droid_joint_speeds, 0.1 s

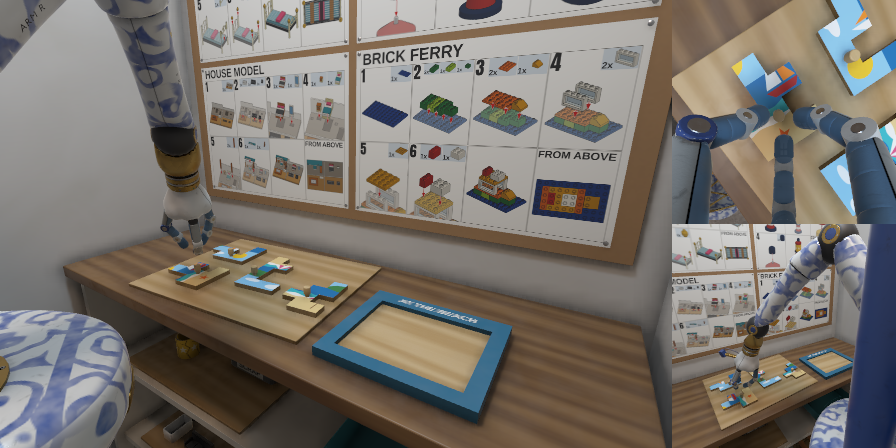R joints -27 36 32 112 -25 18 100, 343 432 87, 8 37 -93, 89 -44 -10, 23, tips 0 -23 146, 15 9 146, -15 9 146. Torso joints 512. Base. Camera 281 -382 350, 42 86 -28, 90 -44 -1

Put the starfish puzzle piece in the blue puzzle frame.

[0.01, 0.00, 0.01, 0.00, 0.00, 0.00, -0.01, 0.89, 0.000, -0.079, 0.035, 0.117, 0.064, 0.054, -0.117, 0.064, 0.054, 0.000, 0.000, 0.000, 0.00]
